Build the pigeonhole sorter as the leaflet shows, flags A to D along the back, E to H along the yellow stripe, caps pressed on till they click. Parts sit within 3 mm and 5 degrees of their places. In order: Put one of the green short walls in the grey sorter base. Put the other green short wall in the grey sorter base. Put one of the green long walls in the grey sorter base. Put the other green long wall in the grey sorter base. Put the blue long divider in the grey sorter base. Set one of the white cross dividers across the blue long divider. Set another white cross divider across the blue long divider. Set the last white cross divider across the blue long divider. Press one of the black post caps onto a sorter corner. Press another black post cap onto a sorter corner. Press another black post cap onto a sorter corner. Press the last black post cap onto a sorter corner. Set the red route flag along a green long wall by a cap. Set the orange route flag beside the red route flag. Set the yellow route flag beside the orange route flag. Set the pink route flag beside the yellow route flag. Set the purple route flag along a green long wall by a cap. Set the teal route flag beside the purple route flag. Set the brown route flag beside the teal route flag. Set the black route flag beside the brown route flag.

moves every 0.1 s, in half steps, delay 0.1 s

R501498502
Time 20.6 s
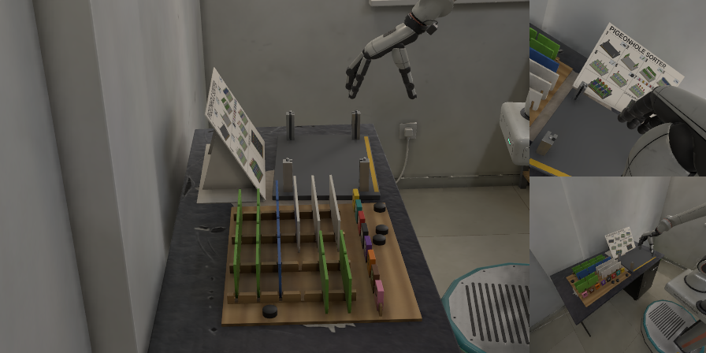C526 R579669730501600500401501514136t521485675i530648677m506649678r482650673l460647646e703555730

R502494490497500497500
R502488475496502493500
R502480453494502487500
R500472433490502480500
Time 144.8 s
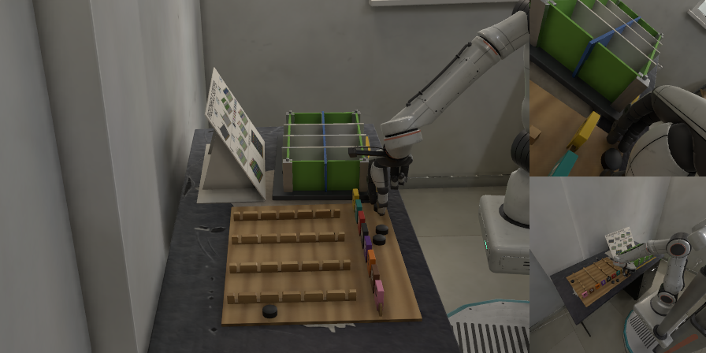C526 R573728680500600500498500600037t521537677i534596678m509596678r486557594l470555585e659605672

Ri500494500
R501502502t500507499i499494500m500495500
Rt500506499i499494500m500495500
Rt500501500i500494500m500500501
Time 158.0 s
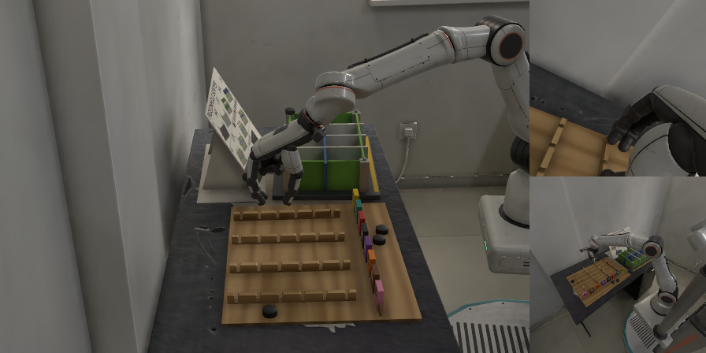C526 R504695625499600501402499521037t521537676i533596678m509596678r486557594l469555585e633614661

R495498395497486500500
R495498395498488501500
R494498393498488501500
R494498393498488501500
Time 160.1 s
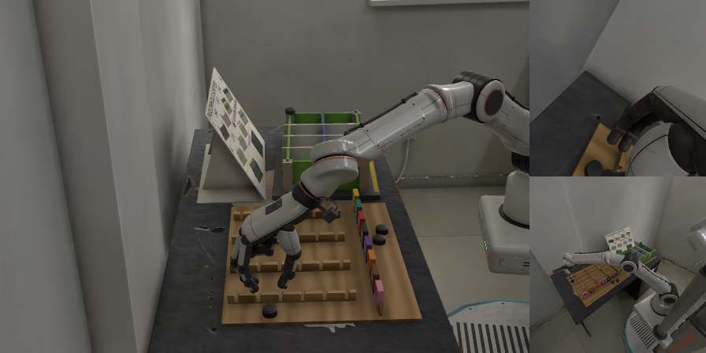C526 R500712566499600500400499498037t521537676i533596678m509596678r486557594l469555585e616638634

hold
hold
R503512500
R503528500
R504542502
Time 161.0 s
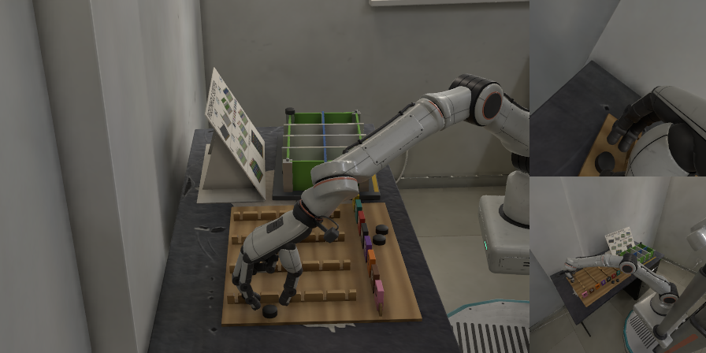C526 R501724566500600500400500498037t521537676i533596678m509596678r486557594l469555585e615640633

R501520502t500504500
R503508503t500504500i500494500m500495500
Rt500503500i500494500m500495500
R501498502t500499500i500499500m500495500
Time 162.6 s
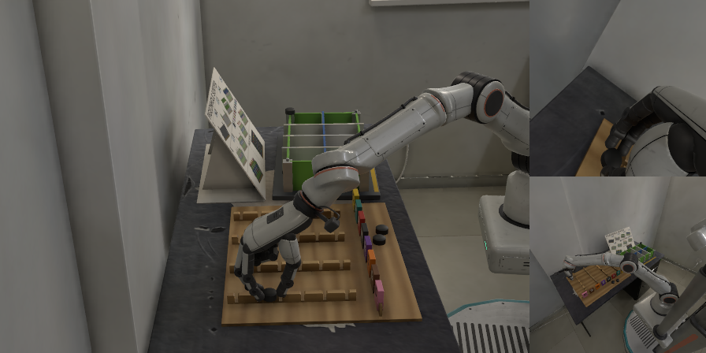C526 R501716566499600500400499498024t521543676i534587678m508588678r486559581l469559574e616638634

R501492502m500495498r500502498l500501498
Rt501513497
Rr500502499
R503494503
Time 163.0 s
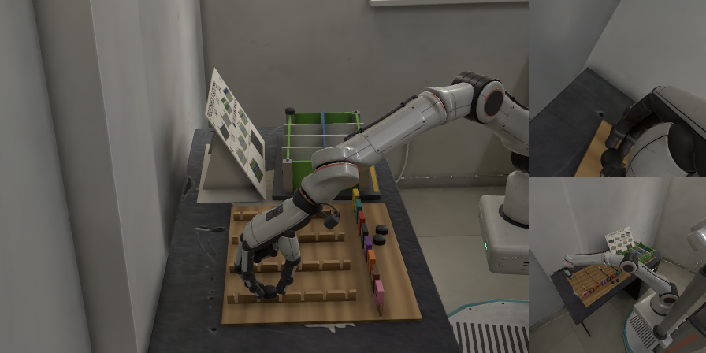C526 R501716566499600500400499498023t521543676i534587678m509588678r486560580l469560572e616638634

R504478507
R506458516
R514446543t501513496i499492498
R522448571
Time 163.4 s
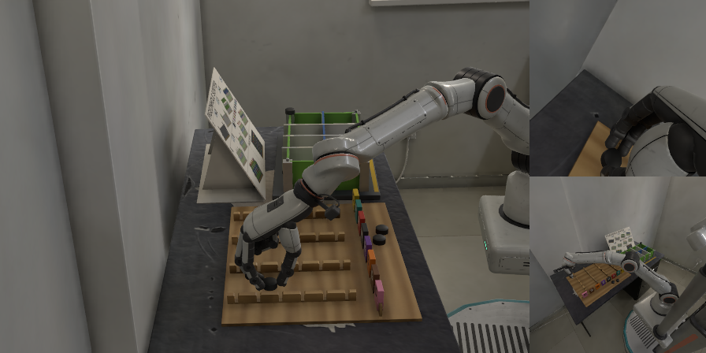C526 R501710569499600500400499498023t521543677i534587678m509588678r486561579l469560572e617636635

R528462592t501514496m500494498
R532478605
R534490608
R534492608502502499500
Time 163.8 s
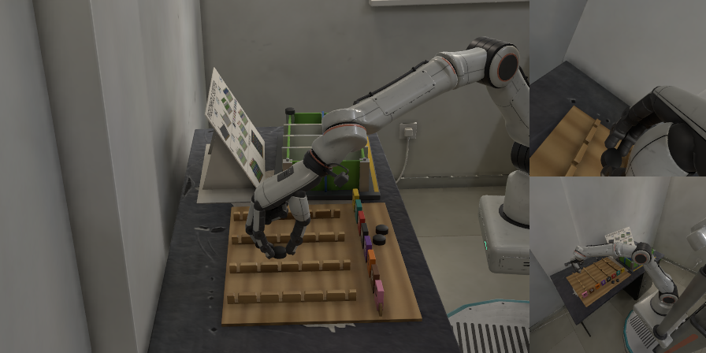C526 R507704589499600500400499498023t521543676i534587678m509588678r486561579l469560572e626622647

R534492608
R534492611
R534492611
R533492610
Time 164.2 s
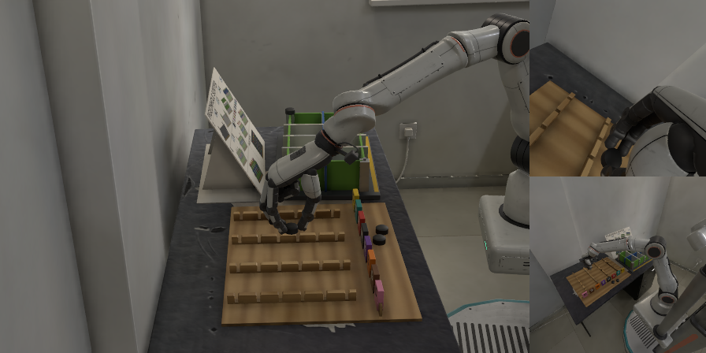C526 R514703613498600500400498499023t521543676i534587678m509588678r486561579l469560572e637613659

R533492607502502499500
R531492608
R533492610
R533492610
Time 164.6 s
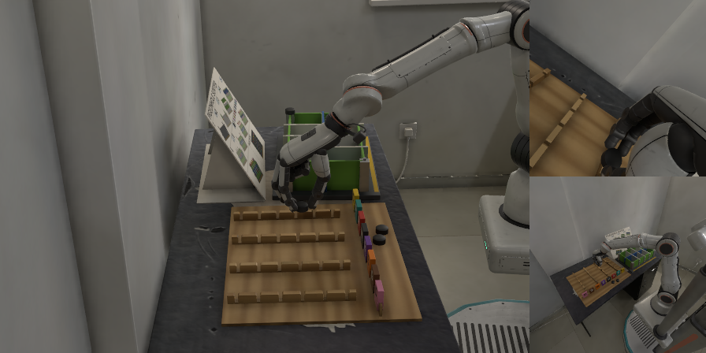C526 R521701636498600500400498499023t521543676i534587678m509588678r486561579l469560572e648607668

R534492608
R534492608502502499500
R534492608t503514496
R531492608
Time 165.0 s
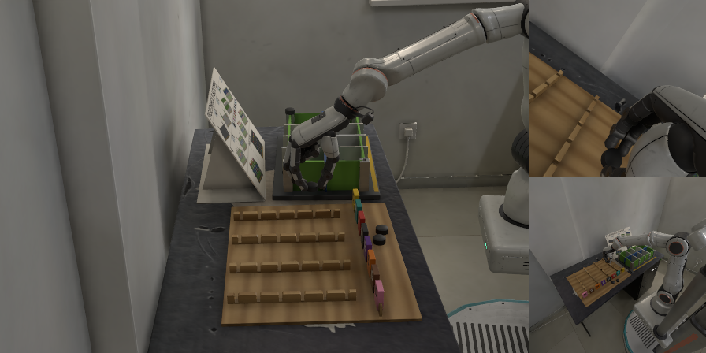C526 R528700659498600500400498500023t521543676i534587678m509588678r486561579l469560572e658605674

R531494608
R533494610
R534494611502502499500
R533494610
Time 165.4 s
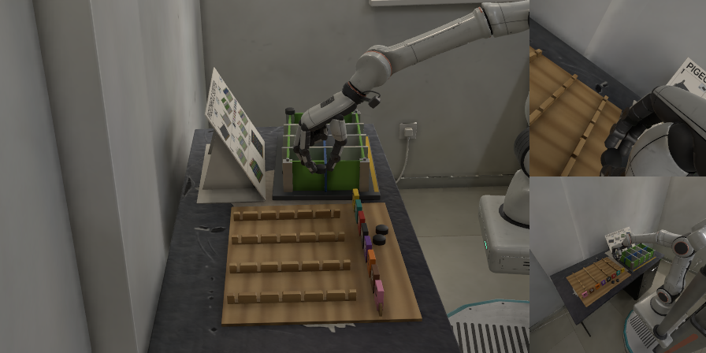C526 R534699683498600499400498500023t522543676i534587678m509588678r486561579l469560572e665604676

R534494608
R533494607
R534494608
R533494610
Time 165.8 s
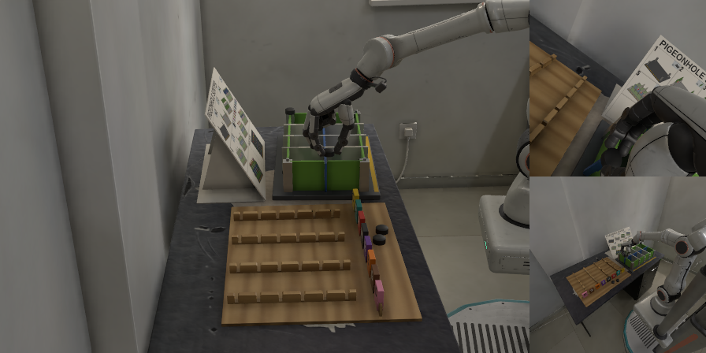C526 R541698706498600499400498500023t522543676i534587678m509588678r486561579l469560572e668604678

R533494610502502499500
R533494607
R534494608
R533496607
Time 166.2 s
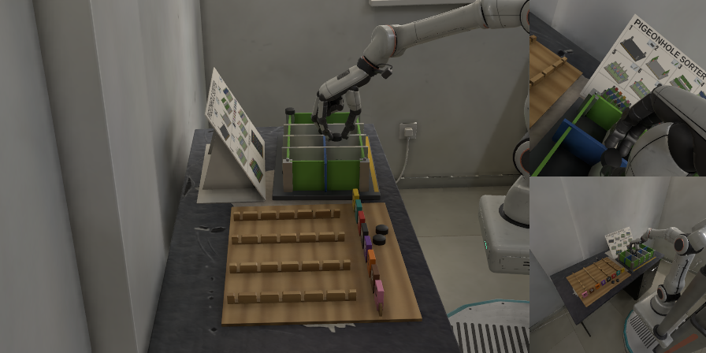C526 R548696730498600499400498501023t522543676i534587678m509588678r486561579l469560572e666604680

R533496607503502497500t501514496m500494497
R534494608
R533494607
R533494607
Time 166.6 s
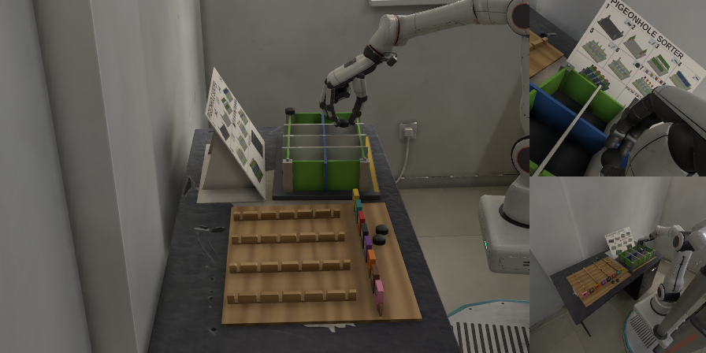C526 R555695753498600500400498502023t522543676i534587678m509588677r486561579l469560572e661605687

R533494607
R533494607502502499500
R533496607
R533496604
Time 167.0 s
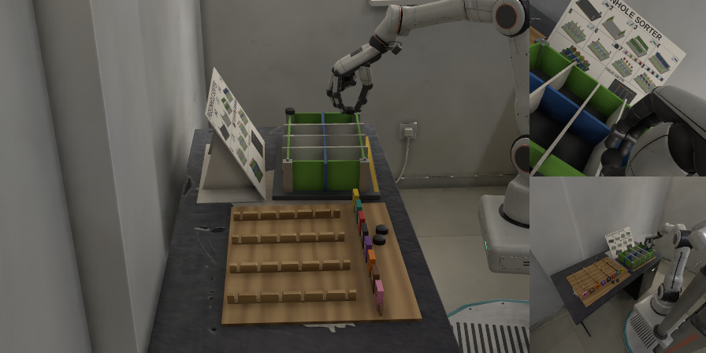C526 R562694780499600500400499502023t522543676i534587678m509588677r486561579l469560572e655610702

R529502594
R523510578
R518518554
R510520526
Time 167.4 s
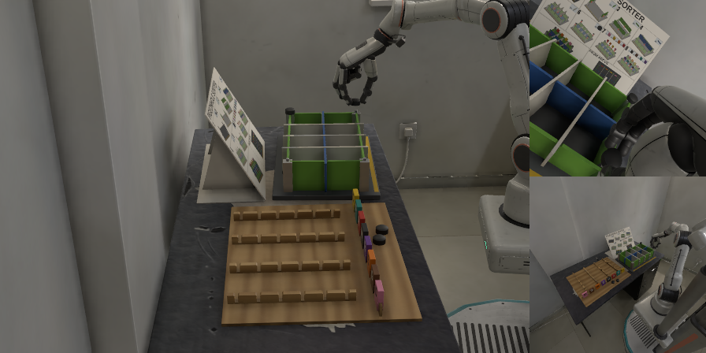C526 R567696796499600499400499502023t522543676i534587678m509588677r486561579l469560572e652614712

R504512510
R501502502
hold
hold
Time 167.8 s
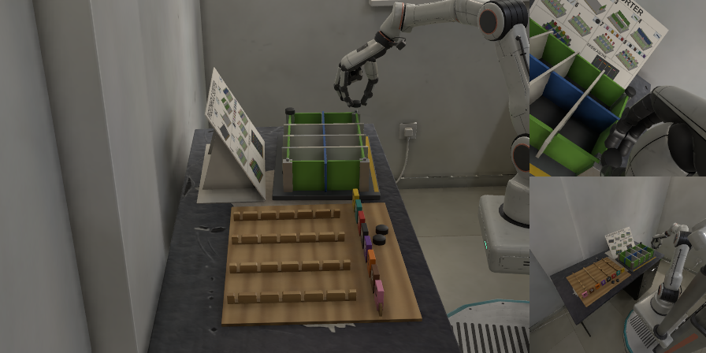C526 R568698799499600500400499502023t522543676i534587678m509588677r486561579l469560572e651616715

R500498497
hold
R499498496
R499498493
hold
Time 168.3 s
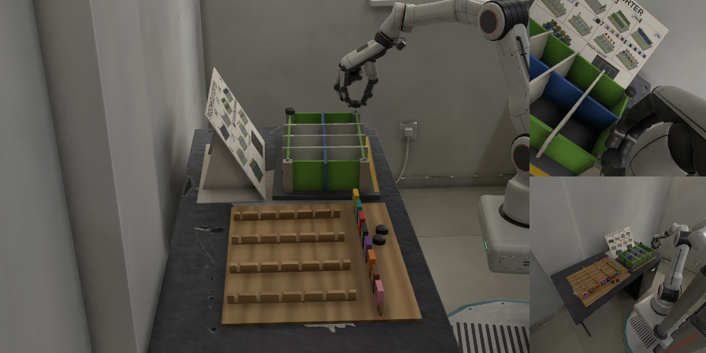C526 R567698799499600500400499502023t522543676i534587678m509588677r486561579l469560572e651615715

hold
R503506497498500501500
R505512496
R504514499
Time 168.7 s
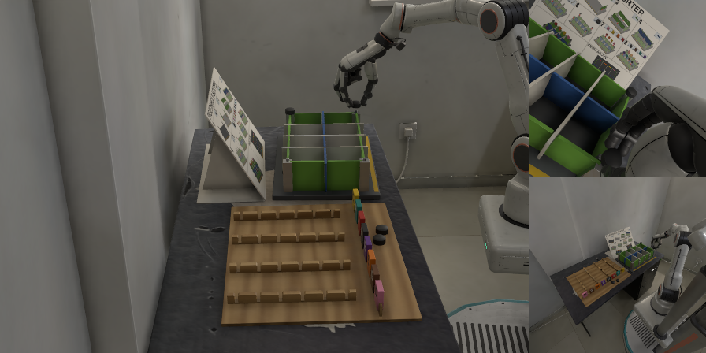C526 R568699798499600500400499502023t522543676i534587678m509588677r486561579l469560572e652615715

R502512499500502500500
R502512499t500513496i498491497m500494498
R500510497500500500500
hold
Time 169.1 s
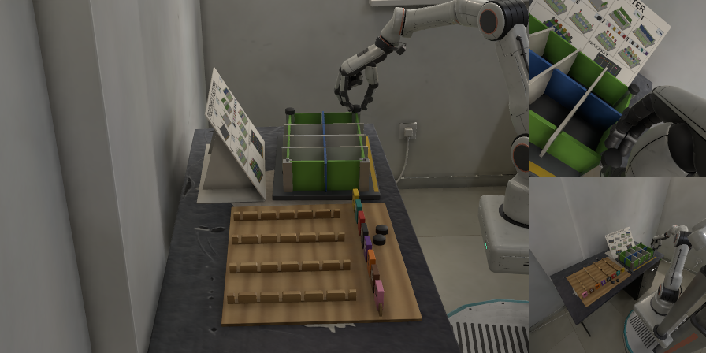C526 R568702798499600499400499503023t522543676i534587678m509588677r486561579l469560572e651615715

Rt501512497i498493498m500495498
Rt502509498i499494498m500496499
hold
R503500497t502512497i499493498m500495498
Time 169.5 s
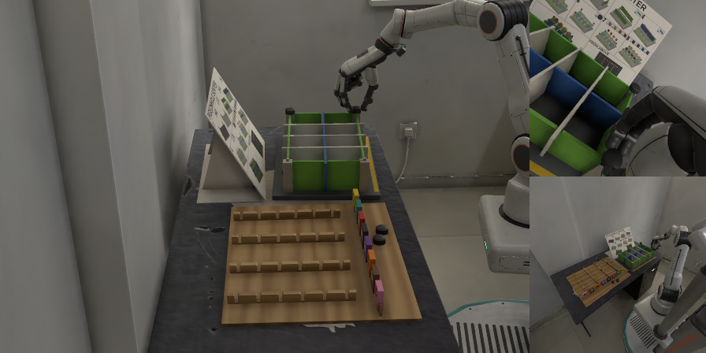C526 R568703798499600499400499503023t521543676i534586678m509589678r486561579l469560572e651616715

R503506497t503518495i498491497m500492497
R502510499t503520495i498489497m500491497
R502512499t503522494i497488496m499490496
R502514496t503525493i497487496m499489496
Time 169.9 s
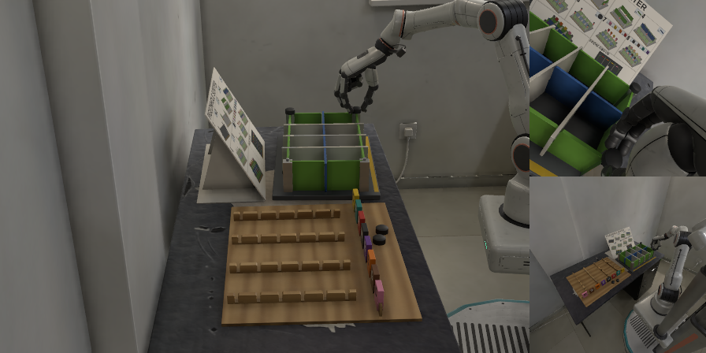C526 R568703798498600499400499503022t521543676i534586678m509588677r486561579l469560572e651616715

Rt504526492i497486496m499488496
R502512499i498486495m500488495
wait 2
R502506496
R502500496
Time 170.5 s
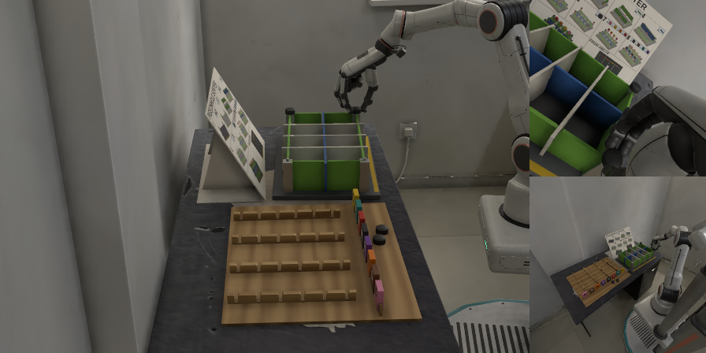C526 R568704798498600500400498503022t521544676i534586678m509588677r486561579l469560572e651616715

R502498496
R503496497
R503494497
hold
R502494496
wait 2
R502498496t502513497i498493498m500494498
R502502496t500501500i500499500m500499500
Rt500499500i500501500m500501500
Rt500499500i500502500m500501500
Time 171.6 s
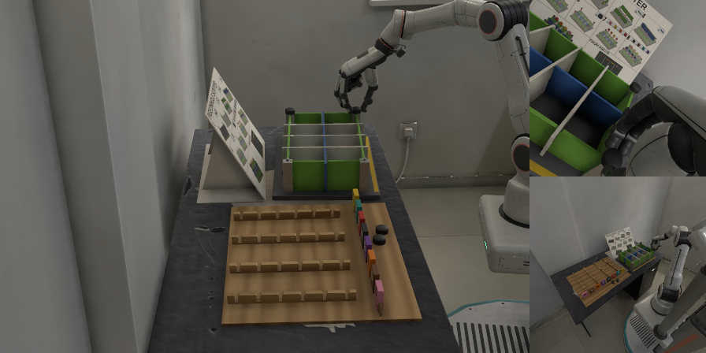C526 R568704798499600499400499503025t520542676i534588678m509590678r486561579l469560572e651616715

Rt500498500i500502500m500502500
R502498499t500498500i500502500m500502500
R500476497t501495500i500507500m500506500r500497504l501498504
R495456491500504500500t501496500r500496505l500498504
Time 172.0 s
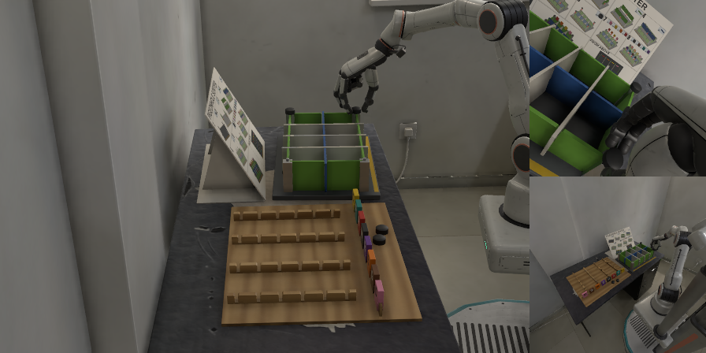C526 R568702798499600499400499503032t521539676i534591678m509593678r486560581l469559573e651616715

R478460469500516500500m500503500r500497509l501497508
R460478445500528500500r500499507l500499505
R451490429502534499500r500500506l500500504
R450494425503536500500r500500503l500500502
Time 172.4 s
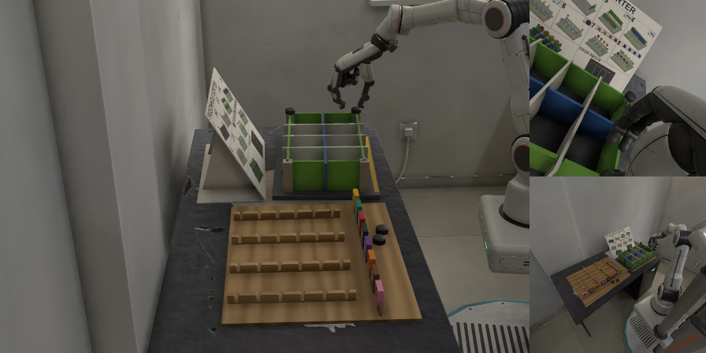C526 R562697790499600499402499518038t521537676i534596678m509596678r486557589l469557580e652612708

R448498423501536502500r500500503l501500502
R450498425501536502500r500500503l501500502
R455498428503532500500r500500502l501500502
R460498431501530502500
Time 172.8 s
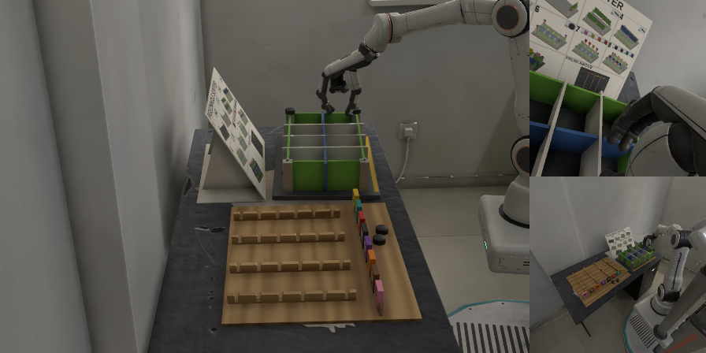C526 R551697774499600499410500544038t521537676i534596678m509596678r486557593l469557583e654608695

R467500433500530500500l500499501
R473500433500530500500
R476500430500532500500
R482500428500532500500
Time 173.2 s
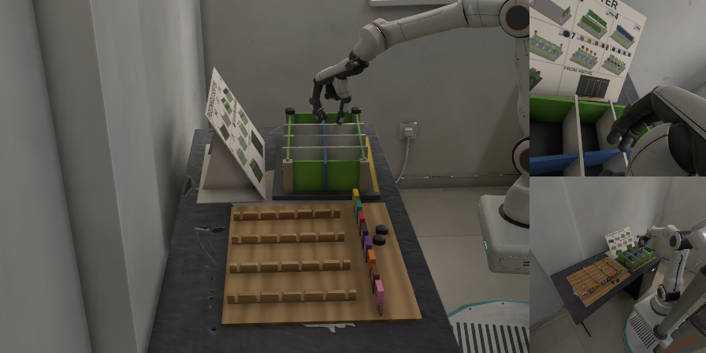C526 R545698760499600500423499563038t521537676i534596678m509596678r486557594l469556584e656606688

R488500426500532500500
R494500423499534498500
R500500418499536498500
R507502414499538498500
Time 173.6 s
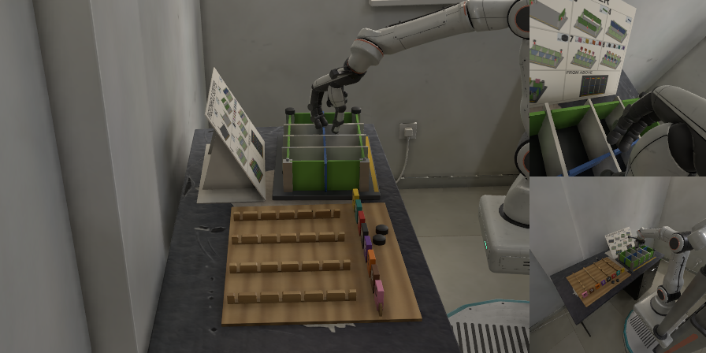C526 R542698744499600500441499581038t521537676i534596678m509596678r486557594l469556584e658605682

R515502415499538498500
R521502415499536498500
R527502412497536497500
R531504411497538497500
